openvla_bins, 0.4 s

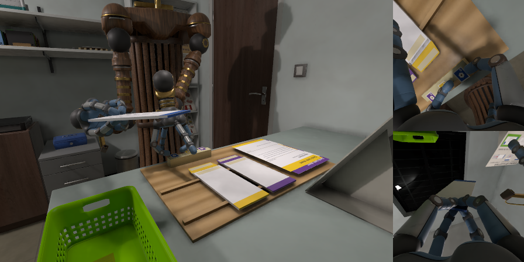R -223 -42 539, 76 1 -65, 36 -84 40, 5, tips 0 -12 177, 11 -2 177, -1 13 177, -12 2 177. L -82 88 734, 16 99 4, -84 15 -52, 42, tips 0 31 163, 146 0 157, 0 -30 162, -146 0 157. Base. Camera 330, -2 -96 -26

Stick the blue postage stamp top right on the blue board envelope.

128 128 128 128 128 128 0 128 129 127 128 128 128 128 128 128 128 128 128 128 137 130 128 128 128 55 128 128 128 128 128 128 128 128 128 128 128 128 128 128 128
